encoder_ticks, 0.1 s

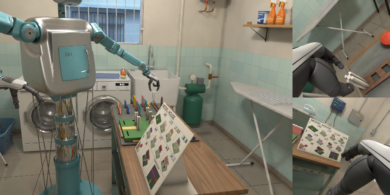R joints -1 113 -49 108 -144 -34 -121, 337 -431 1129, 16 36 -92, 88 38 30, 96, tips 15 -12 123, 21 106 124, 4 106 125. L joints -44 61 23 62 76 -22 9, 191 757 942, 0 0 -100, -69 -72 0, 26, tips 15 -18 124, 15 -75 126, 6 -43 74. Torso joints 496. Base. Camera 1279 -980 1450, -53 80 -27, 83 56 4
2031,3336,1492,3274,413,1662,673,96,15,-12,123,21,106,124,4,106,125,1550,2748,2314,2755,2918,1796,2147,26,15,-18,124,15,-75,126,6,-43,74,496,0,0,2048

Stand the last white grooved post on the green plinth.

2031,3336,1492,3274,413,1662,673,96,15,-12,123,21,106,124,4,106,125,1561,2746,2305,2748,2919,1798,2143,25,15,-20,124,15,-73,126,6,-43,74,496,0,0,2048
